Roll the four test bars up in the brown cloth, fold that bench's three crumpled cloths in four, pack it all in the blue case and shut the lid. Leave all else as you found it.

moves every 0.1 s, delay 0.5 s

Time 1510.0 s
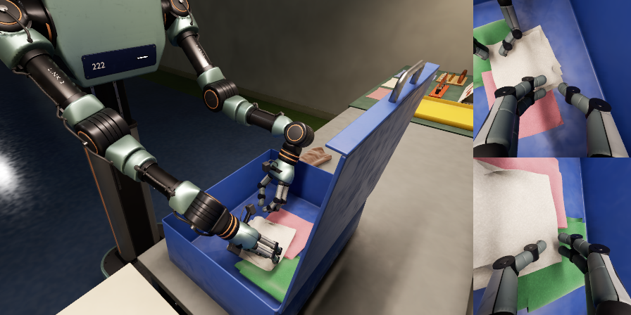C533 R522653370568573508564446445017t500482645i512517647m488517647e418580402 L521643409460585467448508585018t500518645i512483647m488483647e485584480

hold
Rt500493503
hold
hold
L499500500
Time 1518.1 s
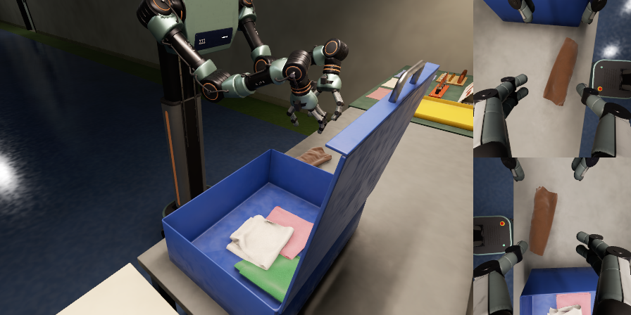C533 R563607472532592524578489439076t500453645i512546647m488546647e481581498 L581607495485591462420511558076t500547646i512454647m488454647e533581566

hold
hold
hold
hold
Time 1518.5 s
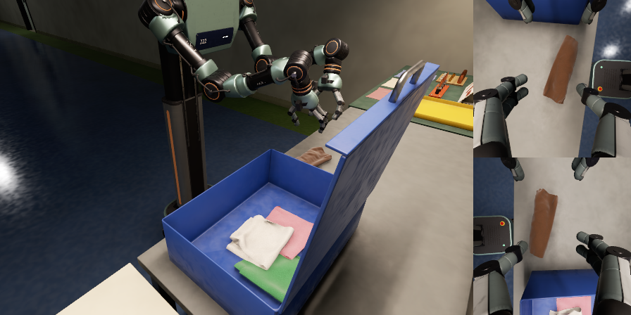C533 R563607471532592524578489439076t500453645i512546647m488546647e482581499 L581607495485591462420511558076t500547646i512454647m488454647e533581567

hold
B499504496
B497515486
B493531472
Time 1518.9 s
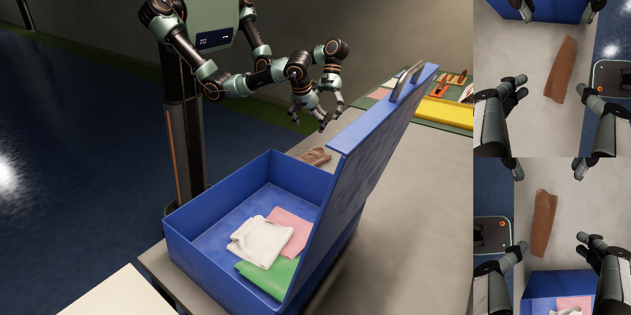C533 R563607472532592524578489439076t500453645i512546647m488546647e482581499 L581607496485591462419511558076t500547646i512454647m488454647e533581567

B491545460
B490553453
B490555452
B490550456
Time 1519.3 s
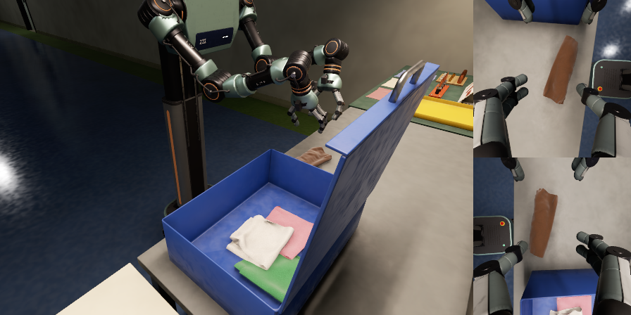C533 R562607471533591524577489438076t500453645i512546647m488546647e482581501 L581607495484592463420511560076t500547646i512454647m488454647e534581567

B492539464
B495523478
hold
hold
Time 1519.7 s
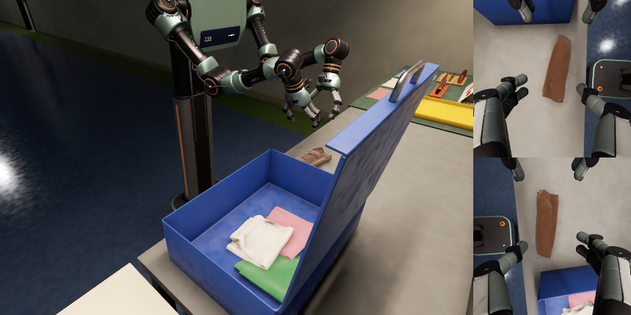C533 R558607478535592519569488428076t500453645i512546647m488546647e482581517 L580607499480591465429511569076t500547646i512454647m488454647e542581576

hold
hold
hold
hold
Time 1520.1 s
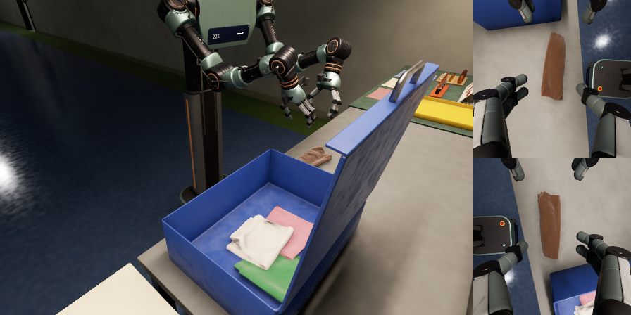C533 R556607481536592516563489423076t500453645i512546647m488546647e482581525 L579607500477591466434511574076t500547646i512454647m488454647e547581579

hold
hold
hold
hold
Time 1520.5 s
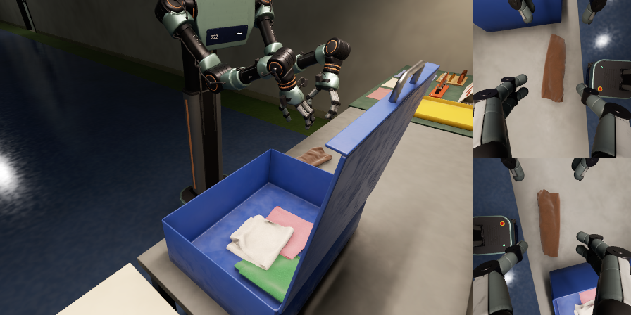C533 R555607480537592517563489424076t500453645i512546647m488546647e482581524 L578607499477591467434511574076t500547646i512454647m488454647e547581579

R500511501t500497500i500504500m500503500 L499511501t500503500i500497500m500497500
R501524501t500493500i500507500m500507500 L500524500t500507500i500493500m500493500
R501531501m500506500 L500531500
R502530500 L500529499
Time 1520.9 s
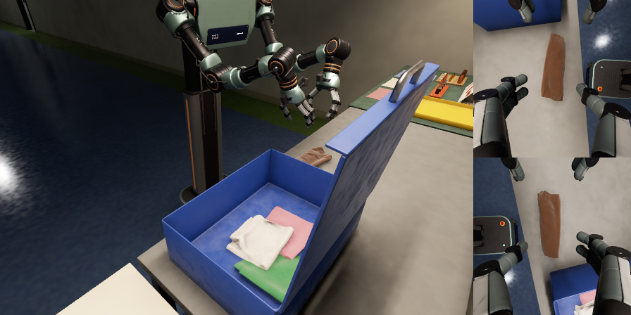C533 R556607480536592517564489424076t500453645i512546647m488546647e482581525 L579607500477591466434511574076t500547646i512454647m488454647e547581579

R501531500 L499530500
R501530501500501500500 L499530500
R501530501 L500530500
R501528500 L500528500
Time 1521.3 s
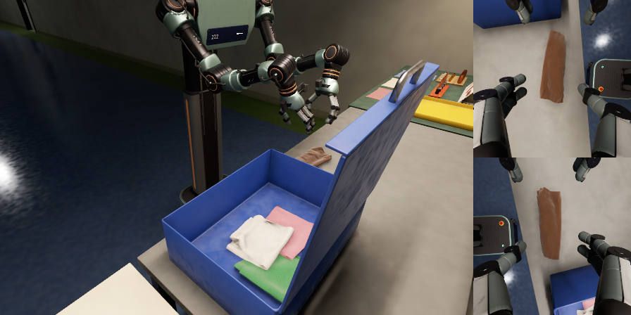C533 R556615480536592517564489424087t500447645i512551647m488551647e481583525 L579616499477591467434510574087t500553646i512449647m488449647e546583581

R501530500 L500530500
R502528501 L499528499
R501517501 L499517500
hold
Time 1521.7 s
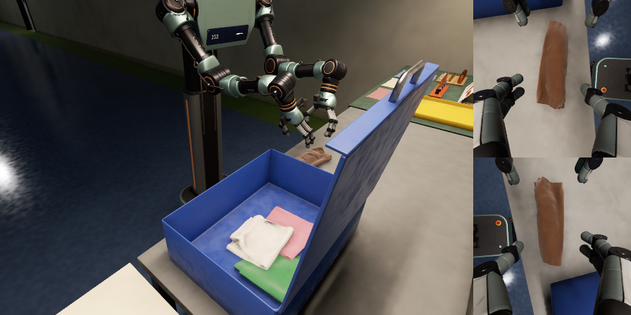C533 R557628480536592517563489423089t500446645i512552647m488553647e479584526 L579629499477591467434510574090t500554646i512447647m488447647e546584583

hold
hold
hold
hold
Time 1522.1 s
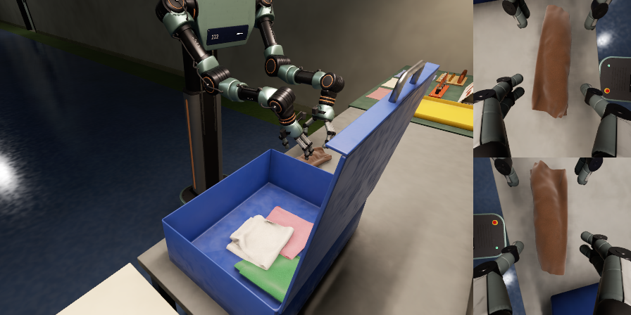C533 R558640480536592517563489423090t500446645i512552647m488553647e479584525 L579640498477591467434510574090t500554646i512447647m488447647e547585584

R500499502
L500498501
R500499502
hold
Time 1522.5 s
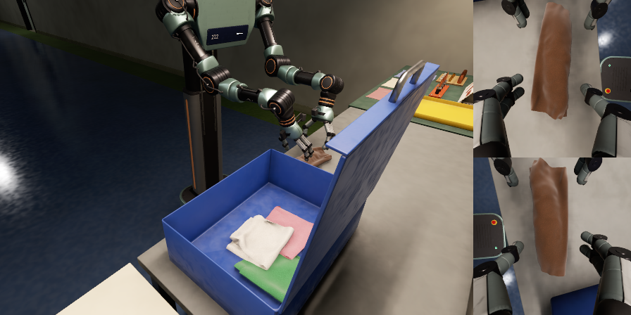C533 R558640480536592517563489423090t500446645i512552647m488553647e479585525 L579640498477591466434511574090t500554646i512447647m488447647e547585584

hold
R500504499501500500500 L499504498501500500500
R500509497502500501500 L498509495501500501500
R500512496502500502500 L497512494502501502500
R500512497502499502500 L498512495502501502500
R499511498 L499511496
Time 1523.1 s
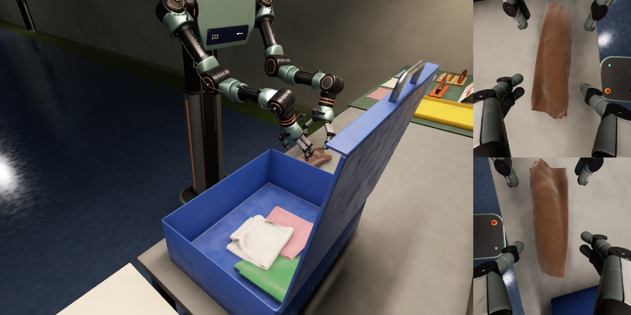C533 R558640480536592517563489423090t500446645i512552647m488553647e479585526 L579640498477591466434511574090t500554646i512447647m488447647e547585584

R499511498501500501500 L498511497501500501500
R499511500 L498511499
R499511500 L499511500
R498512501 L499512501
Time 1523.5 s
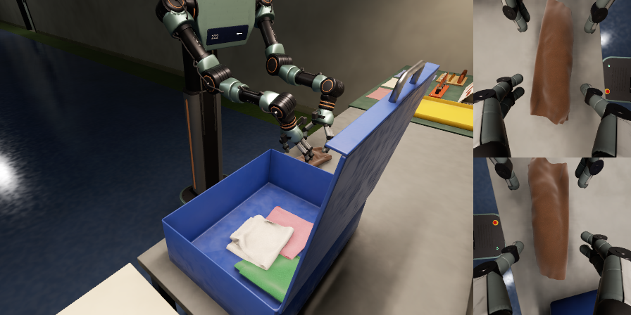C533 R559644479535592519563492423090t500446645i512552647m488553647e480581522 L578644496475592469434508575090t500554646i512447647m488447647e550581581

R499511501 L499511501
R499511501 L499511501
R499510501 L500510502
R499506501 L499506502
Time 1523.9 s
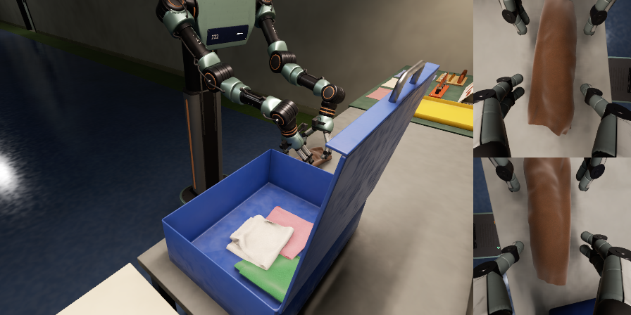C533 R559649478533592521564494423090t500446645i512552647m488553647e481579519 L578649495474592470434506575090t500554646i512447647m488447647e552578578

hold
hold
hold
hold
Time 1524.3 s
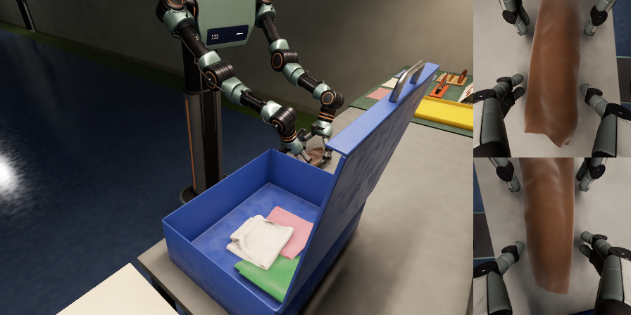C533 R559655478533592521564494423090t500446645i512552647m488553647e482577517 L578655495474592470434506575090t500554646i512447647m488447647e554576577

hold
R498499502 L499498502
L499498503
R498498502
hold
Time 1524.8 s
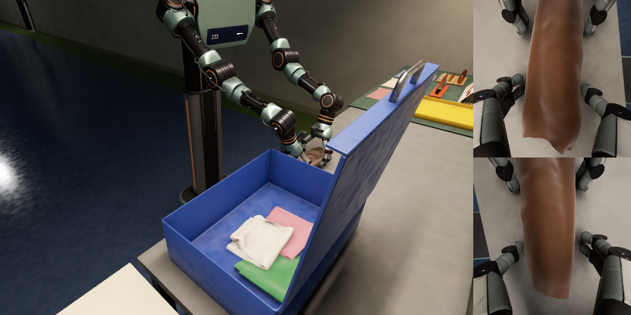C533 R559656478533592521564494423090t500446645i512552647m488553647e483576516 L578656495474592470434506575090t500554646i512447647m488447647e554576577

hold
hold
hold
Rt500502500m500499500 Lt500498500m500501500
Rt500508500i500496500m500495500 Lt500492500i500504500m500505500
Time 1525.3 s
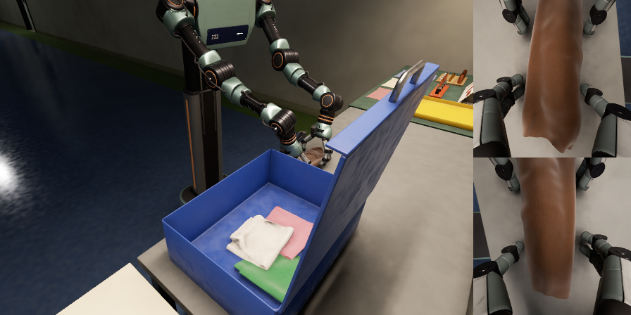C533 R559656478533592521564494423089t500446645i512552647m488553647e482577517 L578656495474592470434506575090t500554646i512447647m488447647e554576577

R498498502
Rt500504500i500496500m500495500 L498498502t500496500i500504500m500505500
R498499503500500499500i500496500m500495500 Li500504500m500505500
R498499503i500495500m500495500 L497499503499500499500i500504500m500505500
Rt500501500m500495500 Lt500499500i500504500m500505500
R498498502499500500500t500502500i500495500m500495500 L498499503t500498500i500505500m500505500
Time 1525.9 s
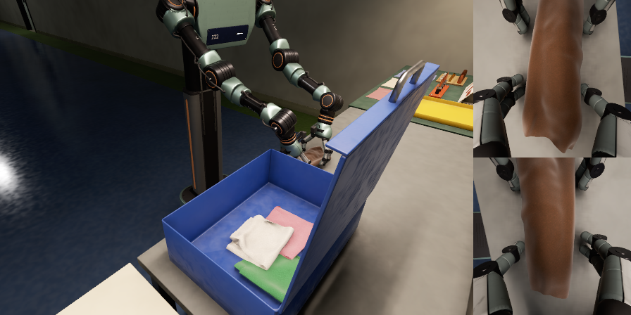C533 R559656478533592521564494423081t500452645i512550647m488549647e482577517 L578656495474592470434506575081t500548646i512450647m488450647e554576577

Rt500503500i500495500m500495500 L499498502t500497500i500505500m500505500
R498499503499500499500t500504500i500495500m500495500 Lt500497500i500505500m500505500
Rt500504500i500495500m500495500 L498499502t500497500i500505500m500505500
Rt500505500i500495500m500495500 L498498502499500499500t500496500i500505500m500505500
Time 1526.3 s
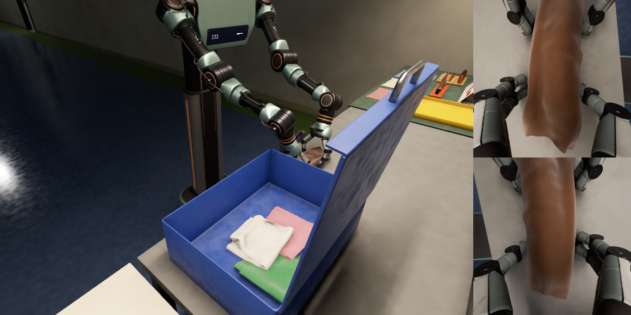C533 R558656479534592521564494423075t500452645i512545647m488544647e481578518 L578656496475592469434507575076t500548646i512454647m488456647e552578578

R498499502t500505500i500495500m500495500 L498498503t500495500i500505500m500505500
R498498502499500499500t500505500i500495500m500495500 L498499503499500499500t500495500i500505500m500505500
R498498502t500505500i500495500m500495500 Lt500495500i500505500m500505500
R498499503499501499500t500505500i500495500m500495500 L498499502499499499500t500495500i500505500m500505500
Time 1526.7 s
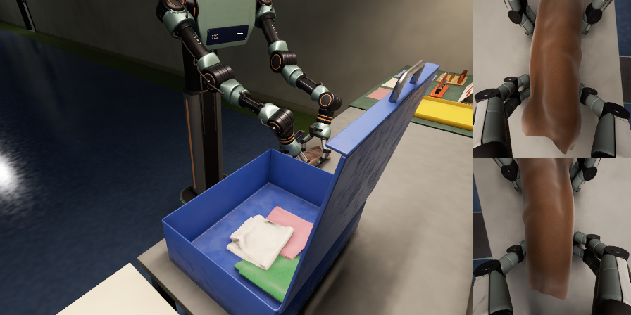C533 R558656479535592519564492423066t500456645i512540647m488539647e480580520 L577656496475592469434507575067t500545646i512459647m488461647e552579579

R498499502499501499500t500505500i500495500m500495500 Lt500495500i500505500m500505500
R498499502t500505500i500495500m500495500 L498499502499500499500t500495500i500505500m500505500
R499499502499500499500t500505500i500494500m500495500 L498498502t500495500i500505500m500505500
R499499502t500505500i500494500m500494500 Lt500495500i500506500m500505500
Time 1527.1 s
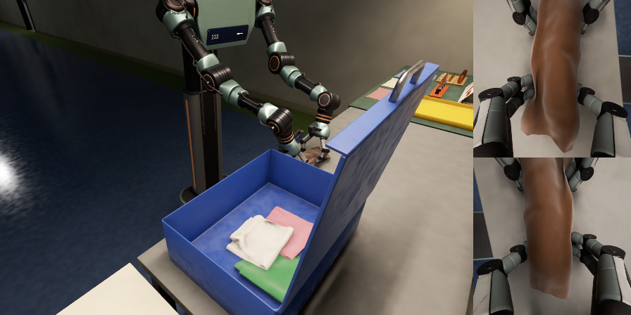C533 R557656480535592519563491423055t500462645i512535647m488533647e479581521 L577656496476592468434509575057t500540646i512465647m488466647e550581580

R499499502499500500500t500505500i500494500m500494500 Lt500494500i500506500m500505500
R499499501t500505500i500494500m500494500 Lt500494500i500506500m500506500
Rt500505500i500494499m500494499 L500499501499500500500t500494500i500506500
Rt500501500i500493499m500493499 Lt500498499i500506499m500507499
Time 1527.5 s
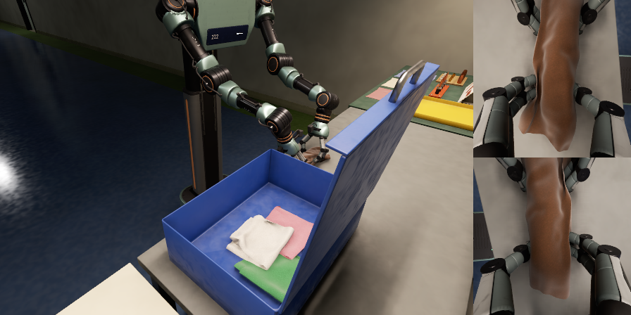C533 R557656480537591518563490423044t500467645i512529647m488529647e478583522 L577656497477592467434510574048t500536646i512470647m488471647e548583582

Ri500497499m500493499 Li500507499m500507499
L499499501i500507499m500507499
Rm500493499 Lt500498499i500507499m500507499
Rt500511497i500491497m500491497 Lt500499499i500507499m500507499
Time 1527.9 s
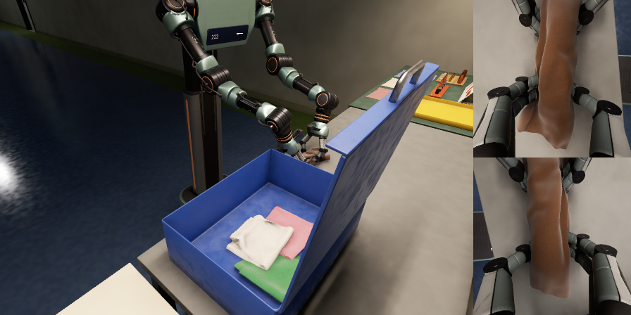C533 R557656480536592517563489423040t500469646i512526648m488526648e478583523 L577656497477591467434511574041t500533646i512475647m488474647e548583582

Rt500521494i500483495m500483494 Li500502499m500507499
Rt500530489i500477492m500477491 Lt500499500i500502499m500507499
Lt500499500i500502499m500502499
Rt500521492 Lt500489498i500510497m500509497
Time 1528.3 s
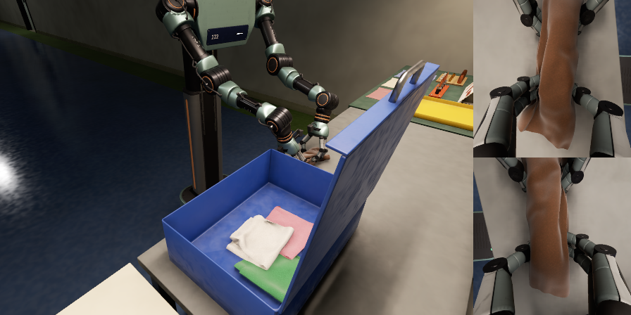C533 R557656480536592517563489423040t500468646i512525647m488525648e478583523 L577656496477591466434511574041t500535646i512477647m488477647e548583582

R499496501t500507499i500488497m500493499 L499497502t500483496i500513496m500513495
R499492501t500500502i500492499m500499502 L500494502t500486498i500511497m500511497
R499489501m500499501 L499490502t500486497m500511496
R499488501t500504500i500491498m500497500 L499488501t500483496i500513496m500514495
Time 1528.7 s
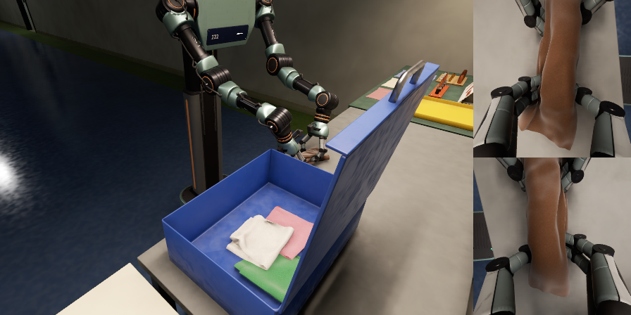C533 R557656480536592517563489423011t500485641i512517645m488511643e478584523 L577656497477591466434511574041t500537646i512479647m488479647e548583582

R499488501t500507498i500490497m500495499 L499487501t500480495i500514495m500517494
R500486500t500510497i500487496m500493498 L500487500m500513496
R501483499t500513495i500485494m500491497 L501484499t500491498i500506499m500509498
R502480498t500514494i500482493m500490496 L502480497t500491498i500505499m500509498
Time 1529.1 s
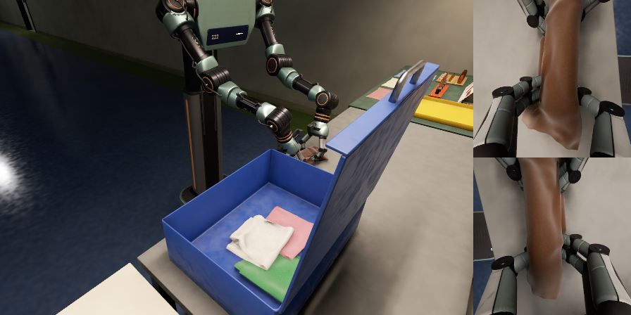C533 R557655480537592516563489423011t500484643i512515646m488509644e478584524 L577655497477591466434511574036t500534645i512482646m488480647e548584583

R502477497t500512495i500485494m500494498 L503478497t500490498i500506499m500508498
R502475497t500513494i500485494m500493497 L503477497t500490497i500507498m500507498
R501475497t500515492i500485493m500490496 L503476497t500489497i500509498m500507498
R502475497t500518491i500484492m500488495 L503476497t500489496i500509497m500507498
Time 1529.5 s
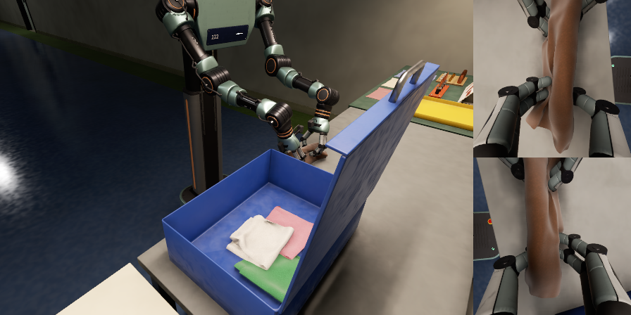C533 R557650480537592517563489423003t500488643i512512646m488504643e478584524 L577650496477591466434511574015t500524643i512492643m488490644e547584583

R502477497 L503475497t500488496i500510497m500508498
R502476496i500485493 L503472497t500487495i500511495m500509496
R501477497i500485493m500487494 L503473497t500486495i500511495m500510496
R502477497 L503473497t500484494i500512495m500510495
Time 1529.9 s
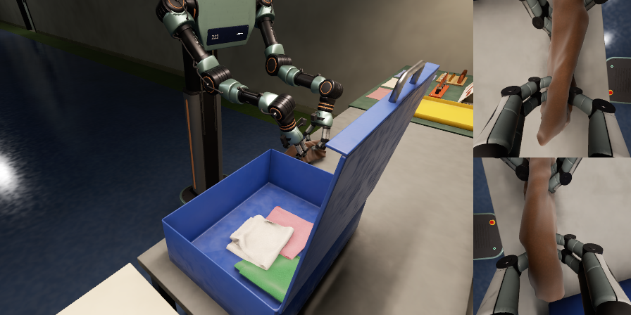C533 R559641478537592517563489423000t500490642i512506645m488502642e479583523 L578641495477591466434511574006t500519643i512495644m488496643e547583581

R502476498t500518491 L503473497i500513494m500511495
R502477498t500518490 L503473497t500483493i500514494m500512495
R502477498m500486494 L503474497t500482492i500514493m500513494
R503477497t500519490 L503474497t500480491i500515492m500513493
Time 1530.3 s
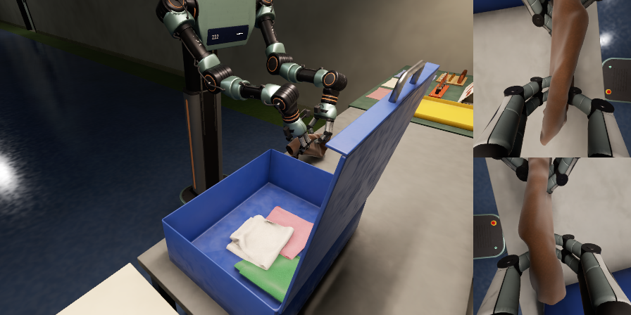C533 R560632476536592517563489423000t500491642i512504644m488502643e481581522 L580633493477591466434511574004t500518643i512497644m488498644e548581579

R502481498i500485492 L502478498t500479491i500515492m500514493
R500488499m500486493 L501485500t500479490i500515492m500514492
Lt500479490i500516492m500515492
R498498502 Lt500479490
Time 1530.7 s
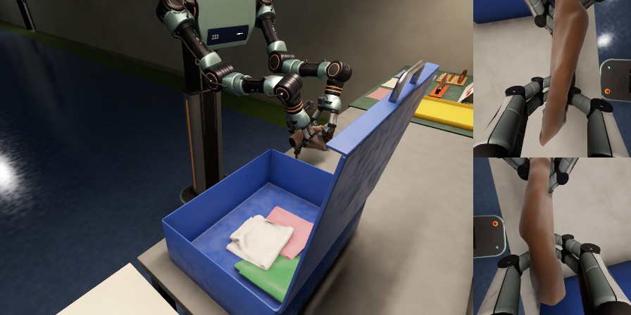C533 R562623474537592517563489423000t500491643i512503644m488502643e483578520 L582623491477591466434511574002t500518644i512498645m488499644e550578577

Rm500485493 Li500516492
Lm500514493
Lt500482491
hold
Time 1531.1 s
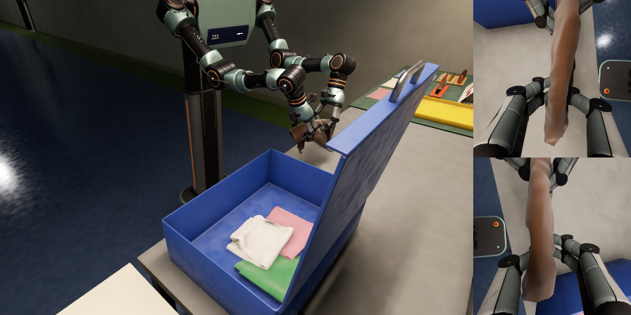C533 R563618473537592517563489423000t500491643i512502644m488502644e484576519 L582618490477591466434511574000t500516644i512499644m488500644e551576576

Lt500481491i500516491m500514492
hold
hold
Li500517491
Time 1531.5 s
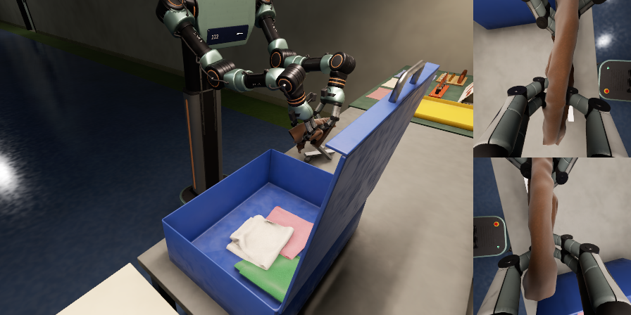C533 R563618473537592517563489423000t500491643i512502644m488502644e484576518 L582618490477591466434511574000t500513642i512500645m488501644e551576576

hold
hold
Lm500515492
hold
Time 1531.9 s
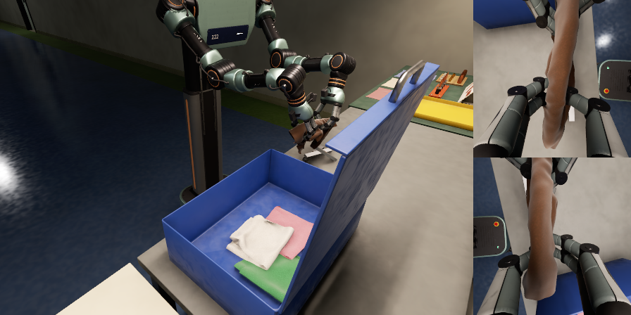C533 R563618473537592517563489423000t500491643i512502644m488502644e484576518 L582618490477591466434511574000t500513643i512500645m488501644e551576576

hold
hold
hold
hold
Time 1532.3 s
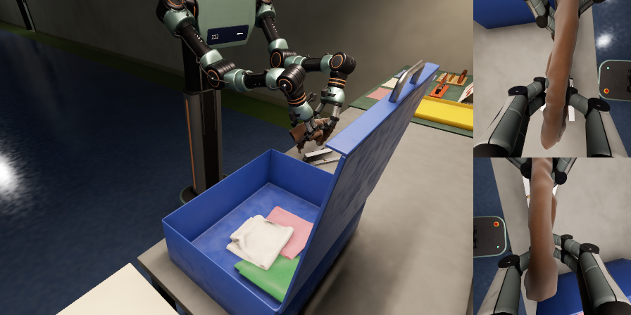C533 R563618473537592517563489423000t500491643i512502644m488502644e484576518 L582618490477591466434511574000t500512642i512500645m488501644e551576576

hold
hold
hold
hold
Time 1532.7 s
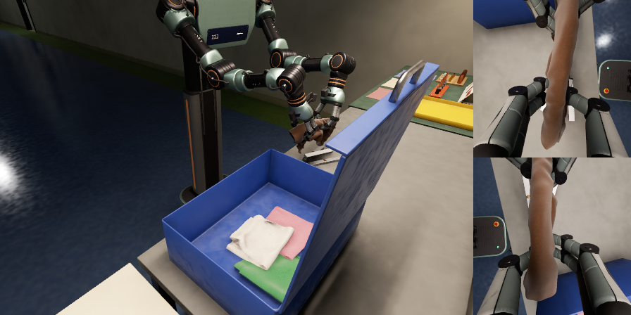C533 R563618473537592517563489423000t500491643i512502644m488502644e484576518 L582618490477591466434511574000t500512642i512500645m488501644e551576576

hold
hold
hold
hold
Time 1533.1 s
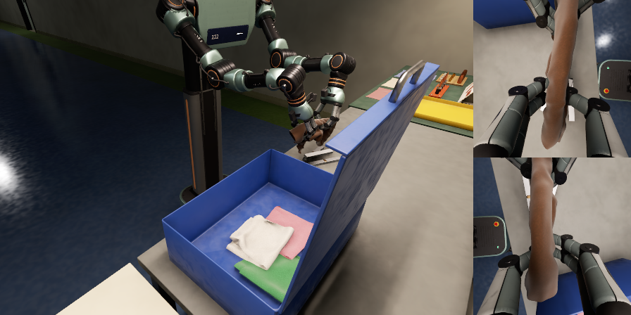C533 R563618473537592517563489423000t500491643i512502644m488502644e484576518 L582618490477591466434511574000t500512642i512500645m488501644e551576576

hold
hold
hold
hold
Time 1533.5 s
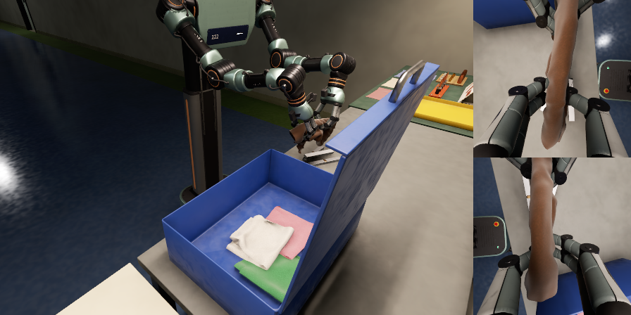C533 R563618473537592517563489423000t500491643i512502644m488502644e484576518 L582618490477591466434511574000t500512642i512500645m488501644e551576576

hold
hold
hold
hold
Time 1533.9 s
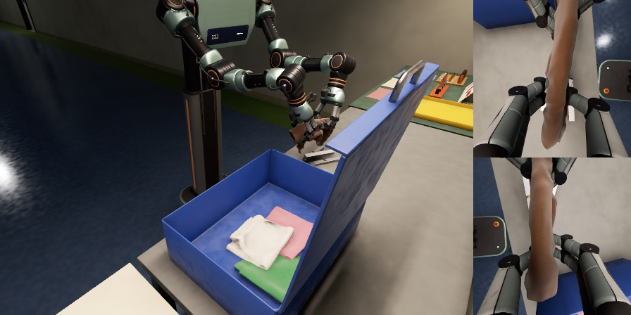C533 R563618473537592517563489423000t500491643i512502644m488502644e484576518 L582618490477591466434511574000t500512642i512500645m488501644e551576576

hold
hold
hold
hold
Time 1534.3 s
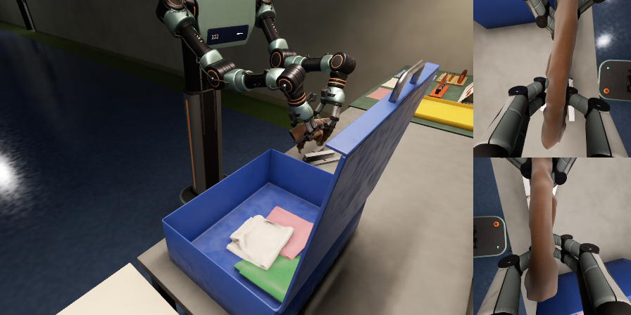C533 R563618473537592517563489423000t500491643i512502644m488502644e484576518 L582618490477591466434511574000t500512642i512500645m488501644e551576576

hold
hold
hold
hold
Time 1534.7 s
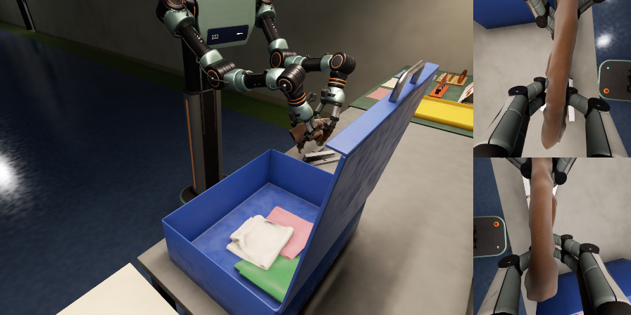C533 R563618473537592517563489423000t500491643i512502644m488502644e484576518 L582618490477591466434511574000t500512642i512500645m488501644e551576576

hold
hold
hold
hold
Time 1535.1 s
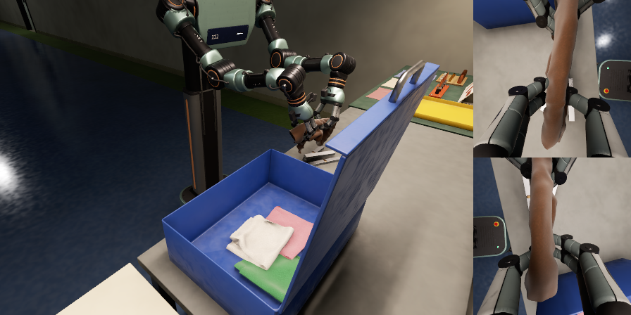C533 R563618473537592517563489423000t500491643i512502644m488502644e484576518 L582618490477591466434511574000t500512642i512500645m488501644e551576576

hold
hold
hold
hold
hold
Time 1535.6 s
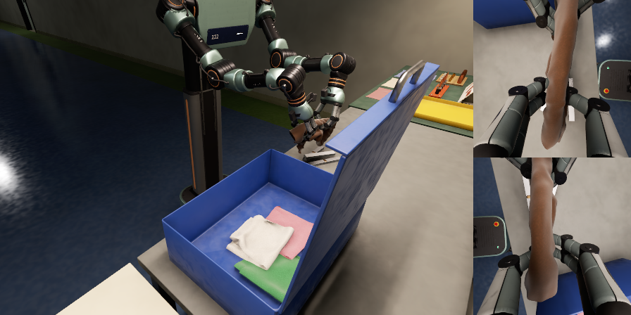C533 R563618473537592517563489423000t500491643i512502644m488502644e484576518 L582618490477591466434511574000t500512642i512500645m488501644e551576576

hold
hold
hold
hold
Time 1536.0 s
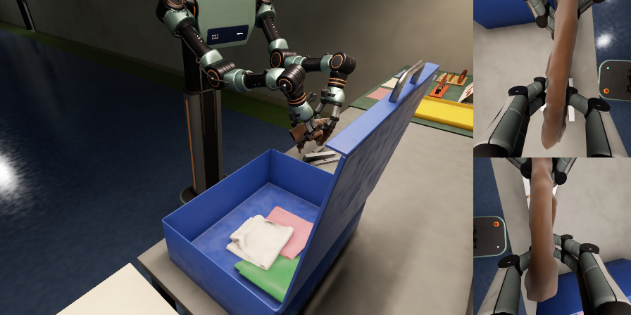C533 R563618473537592517563489423000t500491643i512502644m488502644e484576518 L582618490477591466434511574000t500512642i512500645m488501644e551576576

hold
hold
hold
hold
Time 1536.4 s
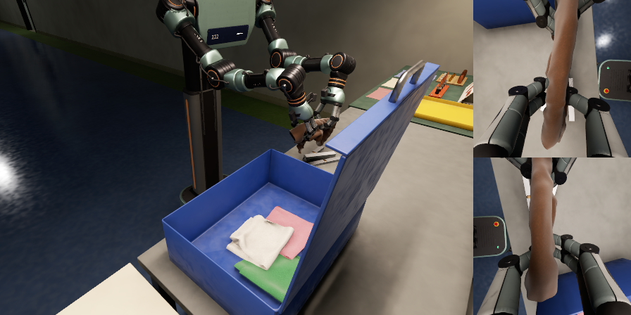C533 R563618473537592517563489423000t500491643i512502644m488502644e484576518 L582618490477591466434511574000t500512642i512500645m488501644e551576576

hold
hold
hold
hold
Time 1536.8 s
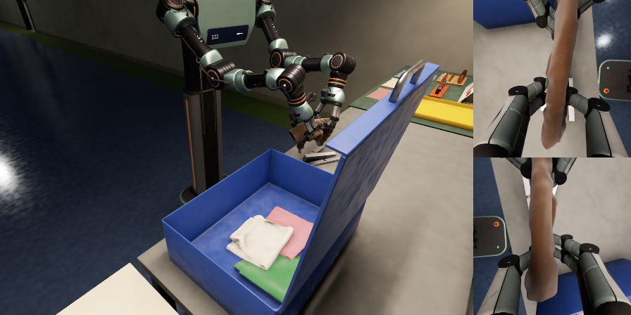C533 R563618473537592517563489423000t500491643i512502644m488502644e484576518 L582618490477591466434511574000t500512642i512500645m488501644e551576576

hold
hold
hold
hold
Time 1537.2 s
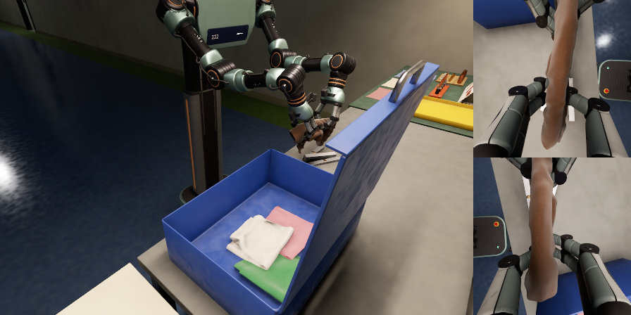C533 R563618473537592517563489423000t500491643i512502644m488502644e484576518 L582618490477591466434511574000t500512642i512500645m488501644e551576576

hold
hold
hold
hold
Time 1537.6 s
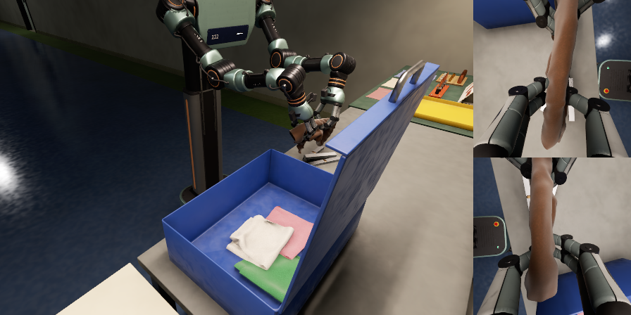C533 R563618473537592517563489423000t500491643i512502644m488502644e484576518 L582618490477591466434511574000t500512642i512500645m488501644e551576576

hold
hold
hold
hold
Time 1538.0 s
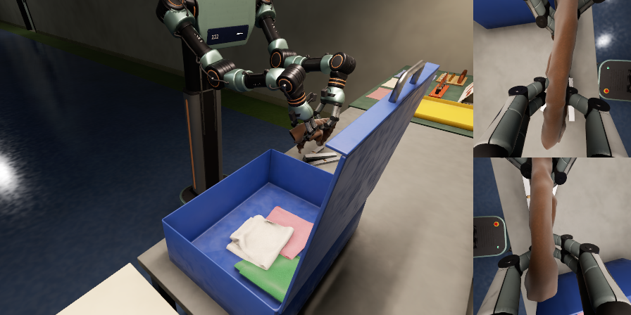C533 R563618473537592517563489423000t500491643i512502644m488502644e484576518 L582618490477591466434511574000t500512642i512500645m488501644e551576576

hold
B500501500
B500503501
B500504501
B500505501
B500506501
B500507502
